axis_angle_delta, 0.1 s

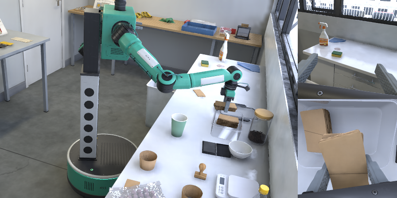R 665 -532 150, -1 0 -100, -22 -97 0, 61. L 255 552 328, 100 -5 -7, -6 -100 -8, 110. Base. Camera -22 -2029 920, 14 89 -44, 99 -11 10

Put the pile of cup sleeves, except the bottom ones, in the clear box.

right position: 0.0 -3.3 0.2; rotation: -0.05 -0.04 -1.00 7.0; gripper: 5.0
left position: 0.0 0.0 0.0; rotation: -0.37 -0.92 0.09 0.1
base: 0.0 0.0 0.0
